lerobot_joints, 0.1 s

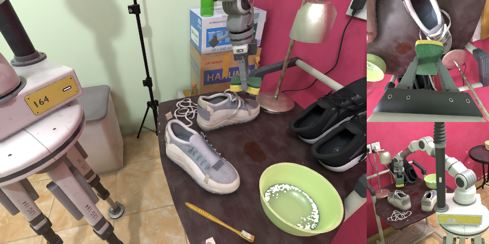R joints -49 61 7 66 -18 42 52, 440 527 193, 20 11 -97, -23 97 6, 45. Torso joints 327. Camera 603 -81 537, -44 62 -65, 84 54 -4
{"j1.pos": -49.5, "j2.pos": 61.1, "j3.pos": 7.4, "j4.pos": 66.3, "j5.pos": -17.9, "j6.pos": 42.0, "j7.pos": 51.9, "grip.pos": 56, "t1.pos": 326.6}

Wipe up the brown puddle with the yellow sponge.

{"j1.pos": -44.0, "j2.pos": 62.6, "j3.pos": 8.0, "j4.pos": 64.5, "j5.pos": -17.4, "j6.pos": 41.7, "j7.pos": 47.1, "grip.pos": 54, "t1.pos": 326.5}
